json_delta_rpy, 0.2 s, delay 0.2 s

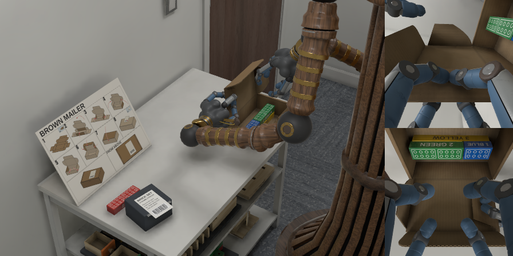R 393 190 222, 45 27 -85, 15 92 37, 65, tips 0 -42 179, 43 0 179, 0 42 179, -43 0 179. L 443 332 158, 51 -86 -3, -72 -41 -56, 8, tips 0 14 173, 14 2 172, -1 -14 174, -14 -2 173. Base. Camera -1182 1297 1445, 72 -35 -60, -45 -89 -1

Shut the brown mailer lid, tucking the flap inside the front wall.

{"right": {"position": {"x": 23.2, "y": 19.2, "z": 30.9}, "rotation": {"roll": 3.0, "pitch": -4.9, "yaw": -0.1}}, "left": {"grip": 0.00}}
